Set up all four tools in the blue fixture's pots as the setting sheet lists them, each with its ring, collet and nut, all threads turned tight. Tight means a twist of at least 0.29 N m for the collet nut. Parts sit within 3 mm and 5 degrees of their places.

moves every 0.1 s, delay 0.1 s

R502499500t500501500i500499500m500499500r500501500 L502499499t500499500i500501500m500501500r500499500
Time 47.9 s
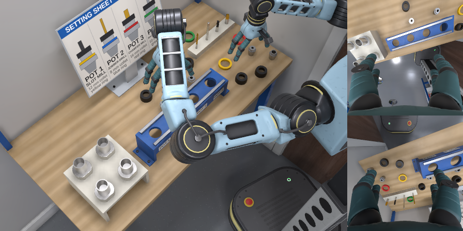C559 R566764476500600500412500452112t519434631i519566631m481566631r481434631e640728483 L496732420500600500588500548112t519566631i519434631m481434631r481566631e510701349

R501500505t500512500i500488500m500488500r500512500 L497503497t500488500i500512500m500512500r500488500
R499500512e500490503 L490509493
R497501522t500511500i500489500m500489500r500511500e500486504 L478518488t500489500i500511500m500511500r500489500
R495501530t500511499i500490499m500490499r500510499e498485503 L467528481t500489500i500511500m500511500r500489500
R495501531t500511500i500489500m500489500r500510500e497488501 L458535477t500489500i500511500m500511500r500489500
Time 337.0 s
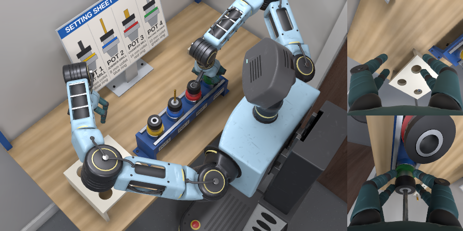C559 R532783462519593531414500552031t518476631i519523631m481529632r481471632e577719495 L430777414500600500600500493070t519543631i519457631m481457631r481543631e456720341

R498500503500527500500r500522494
R498500504500526500500m500477494r500523493
R498501504500526500500m500476493r500524493
R499501504500526500500m500475492r500525492
R499500504500526500500m500474492
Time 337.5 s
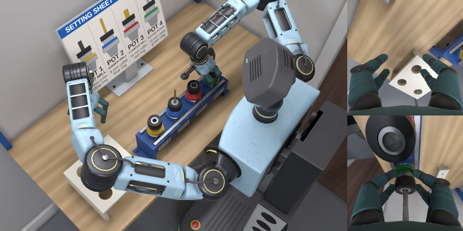C559 R530783463529593523439500579031t518476631i519523631m481529632r481471632e575719495 L430777414500600500600500493070t519543631i519457631m481457631r481543631e456720341

R499500504500526500500m500473491r500526491
R500500504500526501500m500472491r500527491
R500500504500526501500m500471490r500528490
R501500505500526501500e507500502
R501501505500526500500m500469489r500529490
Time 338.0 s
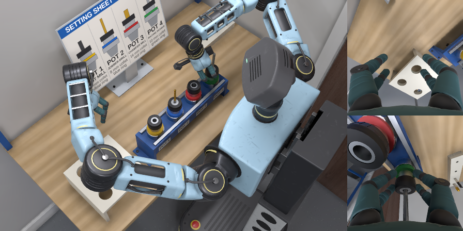C559 R529783465535593511471500596031t518476631i519523631m481529632r481472632e576720496 L430777414500600500600500493070t519543631i519457631m481457631r481543631e456720341

R501500505500526500500r500530489
R502501504500526500500m500468488r500531489
R502500504500526500500m500467487r500531488
R503501504500526500500m500466487r500532488
R503500504500526500500m500465486r500533487
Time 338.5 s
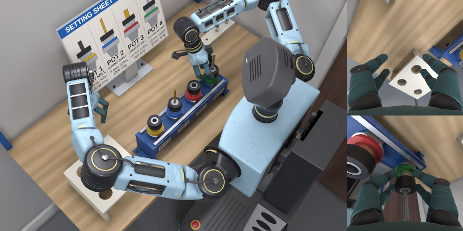C559 R529784467536593498506500600031t518476631i519523631m481529632r481472632e579721497 L430777414500600500600500493070t519543631i519457631m481457631r481543631e456720341

R503500504500526500500m500464485r500534487
R504500504500526501500m500463485r500534486
R504500504500526501500m500463484r500535486e514500502
R504500503500526500500m500462484r500536485
R504501503500526500500m500461483
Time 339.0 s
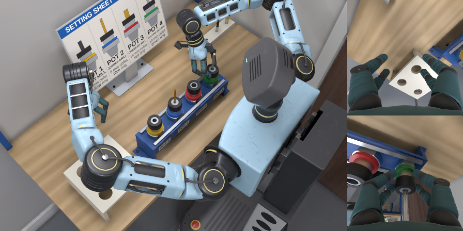C559 R530784468533593485541500591031t518476631i519523631m481529632r481472632e584722498 L430777414500600500600500493070t519543631i519457631m481457631r481543631e456720341

R505501503500526500500m500460482r500537484
R505500503500526500500r500538484
R505500502500522500500m500459482r500539483
Rm500459481
Rm500458481r500540482
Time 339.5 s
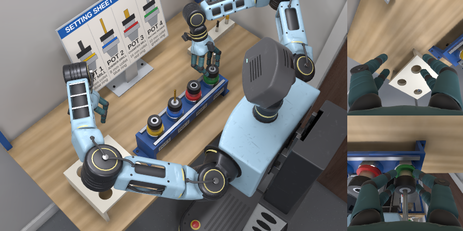C559 R531784470526593474570500571031t518476631i519523631m481529632r481472632e591723499 L430777414500600500600500493070t519543631i519457631m481457631r481543631e456720341

Rr500541481
hold
Rr500542481
R501499499500500500500
hold
hold
hold
R501499499500500500500
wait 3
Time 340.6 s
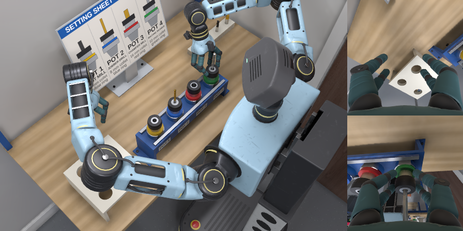C559 R531783470526593473573500568031t518476631i519523631m481529632r481472632e592723499 L430777414500600500600500493070t519543631i519457631m481457631r481543631e456720341

Rt500498500i500503500m500460482r500540482
R502500499t500486500i500515500m500470487r500530487
R502501498501501501500t500482500i500519500m500476491r500524491
Ri500515500m500478492r500522492
Rm500480493r500520493
Rm500482494r500518494
R501500499500500500500m500484495r500515495
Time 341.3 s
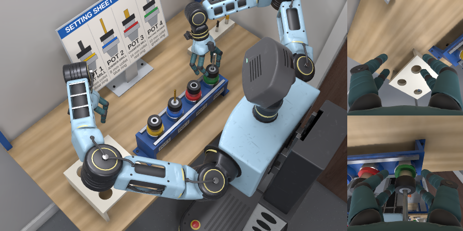C559 R531784470525593474573500568066t518459631i519540631m481529631r481471631e592723499 L431777414500600500600500493070t519543631i519457631m481457631r481543631e456720341

Rm500486496r500513496
Rm500489497r500511496
R501499499500499500500m500491498r500509497
Rm500493499r500506498
Rm500496499r500504499
Rm500498500r500502500
R501499499500499500500m500501500r500501500
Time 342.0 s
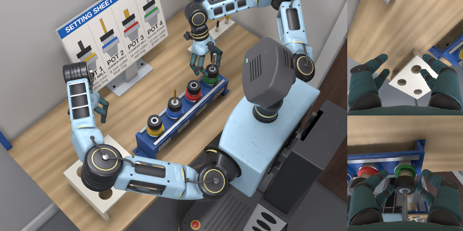C559 R531784470525593474572500569067t518458631i519541631m481530630r481470630e592723499 L431776414500600500600500493070t519543631i519457631m481457631r481543631e456720341

R501499499500497500500m500502501r500498501
R499500497500487500500m500504501r500496501
R497500495500476500500m500506501r500494501
R496500492500463500500m500509500r500492500
R496499491500454500500m500508500r500492500
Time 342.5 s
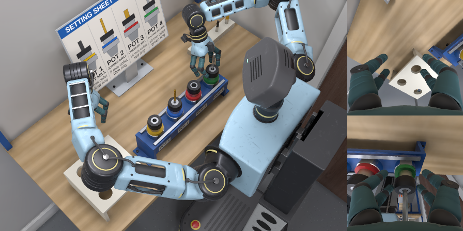C559 R531784469529593478560500580067t518458631i519541631m481535631r481465631e589723499 L431776414500600500600500493070t519543631i519457631m481457631r481543631e456720341

R497499490500450500500e471493493
R498499489500451500500m500503500
R500499491500458500500
R501499493500468500500
R501500496500481500500
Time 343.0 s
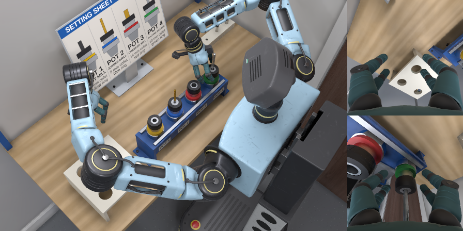C559 R529784466536593500500500600067t518458631i519541631m481541631r481458631e579721497 L430777414500600500600500493070t519543631i519457631m481457631r481543631e456720341

R501500498
hold
R501500499500499500500
hold
hold
R501499500t500512500i500488500m500488500r500512500
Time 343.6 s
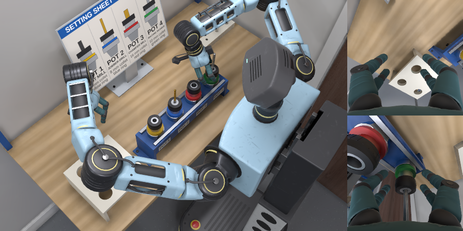C559 R529784465536593505488500599067t518458631i519541631m481541631r481458631e577720496 L431777414500600500600500493070t519543631i519457631m481457631r481543631e456720341

hold
Rt500512500i500488500m500488500r500512500
Rt500504500i500496500m500496500r500504500
Rt500509498i500487497m500486497r500513497
Rt500519493i500470489m500468489r500531489
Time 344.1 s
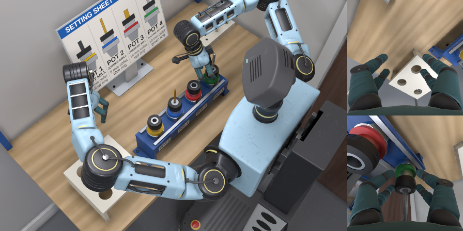C559 R529784466536593505488500599042t518471631i519529631m481531631r481469631e577720496 L431777414500600500600500493070t519543631i519457631m481457631r481543631e456720341

Rt500530487i500456476m500453475r500546476
Rt500524488i500464477m500451472r500548473
Rt500508497i500487493m500457479r500542479
Rt500485507i500523511m500494501r500506501
R501500500500503500500i500524511m500493501r500507501
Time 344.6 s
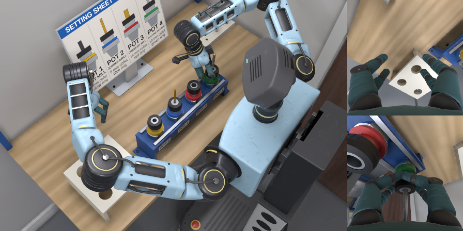C559 R529784466536593505487500599000t518490625i519501621m481529631r481471631e578720496 L431776414500600500600500493070t519543631i519457631m481457631r481543631e456720341

R501500500500506500500m500491500r500508500
R501501501500510501500i500511503m500489499r500510500
R501501502500512501500i500503500m500487498r500511498
R502501502500513500500i500501500m500486498r500512498
R503501502500513500500m500484497r500513497
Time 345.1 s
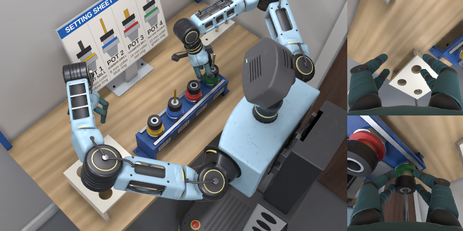C559 R529783466536593501497500600031t518476631i519523631m481531632r481471632e578721496 L430777414500600500600500493070t519543631i519457631m481457631r481543631e456720341

R503501502500513500500m500483497r500514497
R503501502500513500500m500482496r500515497
R502501502500513500500m500481496r500516496
R502501502500513500500m500480495r500517496
R501501502500513500500m500479495r500518496
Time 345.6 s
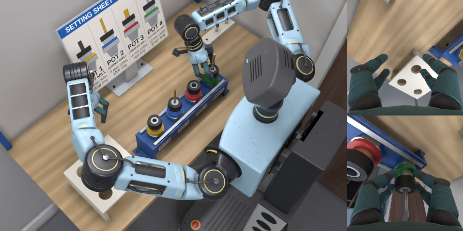C559 R529783467536593495514500599031t518476631i519524631m481530632r481471632e580721497 L431776414500600500600500493070t519543631i519457631m481457631r481543631e456720341

R502501502500513500500m500478494r500519495
R502501502500513500500m500477494r500520495e506499501
R502501501500513501500m500476494r500521494
R502500501500512501500m500475493r500522494
R502501501500510500500m500474493r500523493
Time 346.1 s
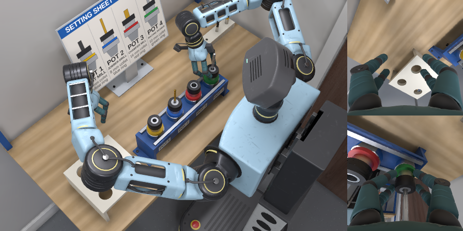C559 R530783468535593489531500595031t518476631i519524631m481529632r481471632e582722498 L431776414500600500600500493070t519543631i519457631m481457631r481543631e456720341

R502501500500508500500m500473492r500524493
R502501500500507500500r500525492
R502501500500506500500m500472491
R502501500500506500500m500471491r500526491
R501501500500506500500m500470490r500527490
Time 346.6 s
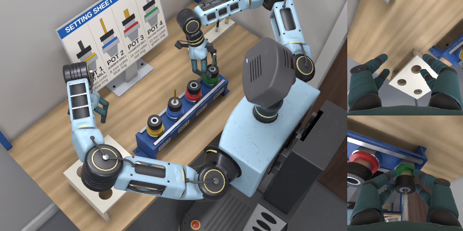C559 R530783468534593486539500592031t518476631i519524631m481529632r481471632e584722498 L431776414500600500600500493070t519543631i519457631m481457631r481543631e456720341

Rm500469490r500528490
R501501500500505500500m500468489r500529489
R501501500501506500500r500530489
R501501500501506501500m500467488r500531488
R501501500500506501500m500466488
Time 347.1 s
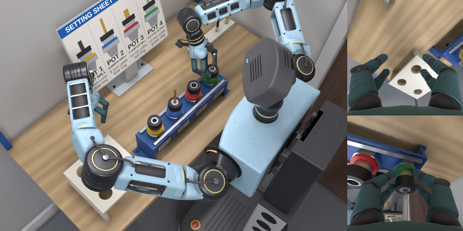C559 R530783468533593484544500590031t518476631i519524631m481529632r481471632e585722498 L431776414500600500600500493070t519543631i519457631m481457631r481543631e456720341

R502501500500506501500m500465487r500532487
R502501500500506500500m500464486r500533486
R502501500500506500500r500534486
R501501500500506500500m500463485r500535485
R501501500500506500500m500462485
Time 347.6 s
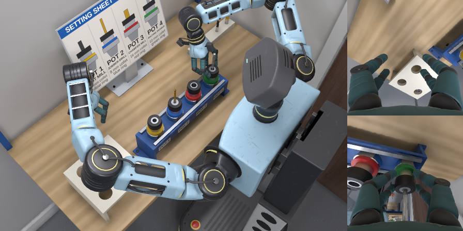C559 R530783469532593482549500587031t518476631i519524631m481529632r481471632e586722498 L431777414500600500600500493070t519543631i519457631m481457631r481543631e456720341

R501501500500506500500m500461484r500536484
R501501500500507500500r500537484
R501500499500500500500m500460483r500537483
Rm500459482r500538483
hold
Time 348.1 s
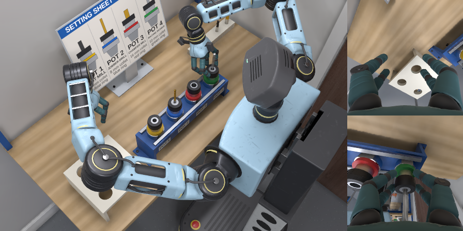C559 R530783469532593481551500586031t518476631i519524631m481528632r481471632e586723499 L431776414500600500600500493070t519543631i519457631m481457631r481543631e456720341

Rm500458481r500539482
hold
Rt500493500i500507500m500464484r500534485
Rt500482500i500518500m500475490r500523491
R501500499500500500500m500477491r500521491
Rm500479492r500519492
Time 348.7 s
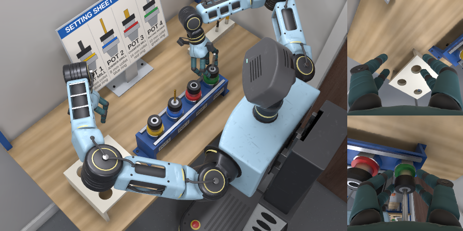C559 R530783469532593481550500587052t518465631i519533631m481528631r481471631e586723499 L431776414500600500600500493070t519543631i519457631m481457631r481543631e456720341

Rm500482494r500517494
R500499499500500500500m500484495r500515495
Rm500487496r500513496
R500499499500500500500i500501500m500489497r500511497
Rm500491498r500508498
R501499499500499500500m500494498r500506498
Rm500496499r500504499
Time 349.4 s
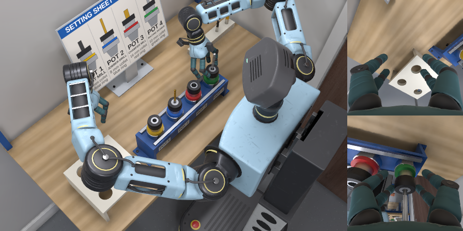C559 R530784469532593482549500587067t518458631i519542631m481529630r481470630e586723498 L431776414500600500600500493070t519543631i519457631m481457631r481543631e456720341

Rm500498499r500502500
Rm500501500r500499500
R501499500500499500500m500503500r500497501
Rm500504501r500496501
R500498500500501500500m500507501r500493501
R500496500500504500500m500509501r500492501
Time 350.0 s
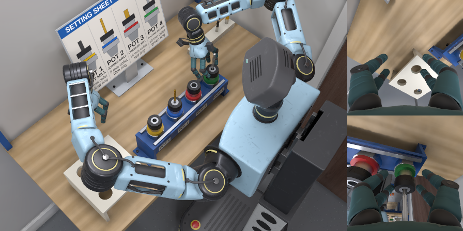C559 R530783469533593482548500588067t518458631i519542631m481533630r481467631e586723498 L431776414500600500600500493070t519543631i519457631m481457631r481543631e456720341

R501489499m500508500r500493500
R500481500r500495500
R494473506m500503500
R487468513501498501500
R480475525501491502500
